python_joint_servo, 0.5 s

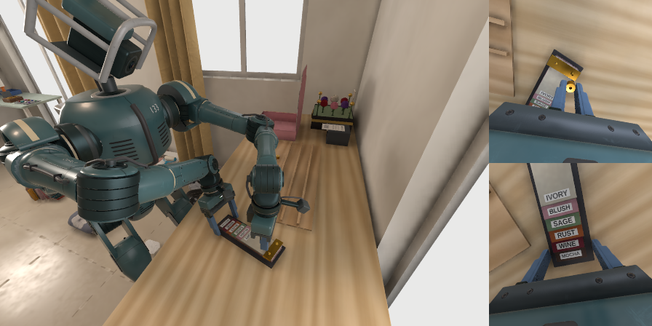R joints 97 -2 -113 107 -107 72 -63, 358 64 17, 30 -1 -96, -5 -100 -1, 79. L joints 80 13 -80 74 -102 94 76, 522 33 72, 1 0 -100, 28 -96 0, 16. Torso joints 335. Base. Camera 699 -300 563, -49 68 -54, 82 57 -3
right.servo_j([1.685, -0.029, -1.973, 1.865, -1.875, 1.262, -1.108])
right.gripper.move(0.079)
left.servo_j([1.392, 0.231, -1.394, 1.297, -1.786, 1.649, 1.330])
left.gripper.move(0.016)
torso.move(0.335)
base.move(0.000, 0.000, 0.000)

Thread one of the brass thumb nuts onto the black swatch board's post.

right.servo_j([1.685, -0.030, -1.973, 1.864, -1.872, 1.263, -1.110])
right.gripper.move(0.073)
left.servo_j([1.378, 0.219, -1.404, 1.246, -1.798, 1.622, 1.292])
left.gripper.move(0.011)
